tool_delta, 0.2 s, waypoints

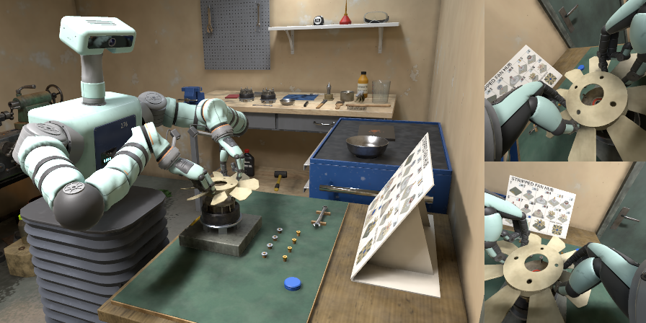R -111 407 978, 33 87 38, 76 -1 -65, 16, tips 10 20 104, 12 61 105, 5 37 57. L -46 408 1056, -9 99 -11, -77 0 64, 18, tips 13 -17 105, 13 -60 105, 5 -36 63. Base. Camera 583, -1 32 95, 100 4 0

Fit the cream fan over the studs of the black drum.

R499500503500501500485t503505499i502495500m500501498 L502501503500500500485t504497500i501503499m501500500 B500500500
